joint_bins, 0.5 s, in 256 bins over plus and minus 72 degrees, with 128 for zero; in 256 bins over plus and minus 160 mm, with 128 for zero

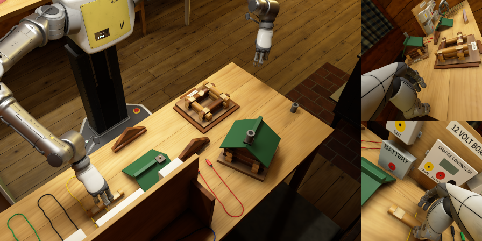R joints 86 78 -113 88 -105 24 -134, 656 -427 73, 1 0 -100, 100 -3 1, 47, tips 13 19 134, 26 83 136, 7 83 136, -11 43 71. L joints 66 94 -80 102 123 -40 -42, 583 481 141, 0 0 -100, -67 75 0, 37, tips 14 -24 134, 26 -77 136, 7 -77 135, -11 -44 71. Torso joints 728. Base. Camera 1281 -606 1194, -48 42 -77, 66 75 0

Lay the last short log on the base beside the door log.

119 122 129 121 124 121 131 84 129 133 127 128 125 128 128 125 128 128 128 128 128 128 128 128 128 128 128 91 128 128 128 128 128 128 128 128 128 128 128 128 128 128 128 128
